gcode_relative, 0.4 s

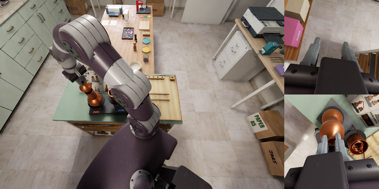R 489 -190 330, 10 0 -100, -1 -100 0, 18. L 355 393 244, 58 40 -71, 58 -82 1, 52. Base. Head -55 60. Camera -20 -54 877, 28 -41 -86, -82 -57 0

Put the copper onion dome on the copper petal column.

T1 G91 G1 X-0.7 Y0.0 Z-19.1 A-0.1 B-0.6 C0.0 S0.0
